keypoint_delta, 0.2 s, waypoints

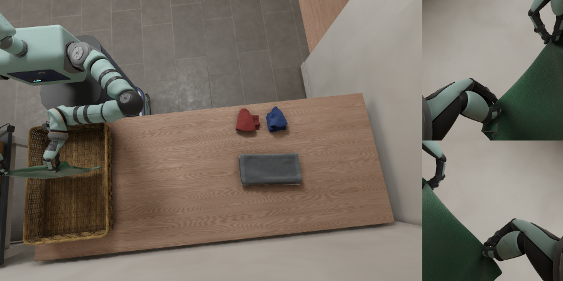R -814 886 55, 18 74 -65, 19 -67 -71, 0, tips 14 31 106, 19 43 106, 3 42 106. L -620 899 72, -7 74 -67, 7 67 74, 2, tips 14 -34 103, 18 -49 105, 4 -48 104. Base. Camera 1186, -1 98 20, 100 1 0

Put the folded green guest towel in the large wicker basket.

R502523481500500499500500499t500521492i498486494m500493496 L501523481500496496501502502t500490495i499511496m500503499 B500500500
